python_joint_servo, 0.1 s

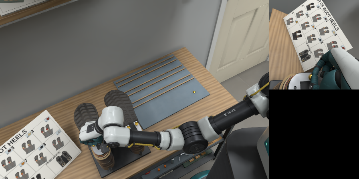R joints 50 -12 68 -14 -81 8, 669 -143 1036, 1 0 -100, 100 -8 1, 0, tips 17 40 105, 20 51 106, 7 43 71, -10 40 63, -21 39 57. Torso joints 401. Base. Camera 441 268 1956, 4 -59 -81, -100 3 -7
arm.servo_j([0.879, -0.203, 1.193, -0.252, -1.415, 0.142])
arm.gripper.move(0.000)
arm.move_thumb(0.017, 0.040, 0.105)
arm.move_index(0.020, 0.051, 0.106)
arm.move_middle(0.007, 0.043, 0.071)
arm.move_ring(-0.010, 0.040, 0.063)
arm.move_little(-0.021, 0.039, 0.057)
torso.move(0.401)
base.move(0.000, 0.000, 0.000)

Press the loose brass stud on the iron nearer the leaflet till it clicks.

arm.servo_j([0.861, -0.198, 1.168, -0.249, -1.389, 0.145])
arm.move_thumb(0.022, 0.065, 0.086)
arm.move_index(0.025, 0.028, 0.088)
arm.move_middle(0.007, 0.043, 0.068)
arm.move_ring(-0.010, 0.040, 0.061)
arm.move_little(-0.020, 0.040, 0.054)
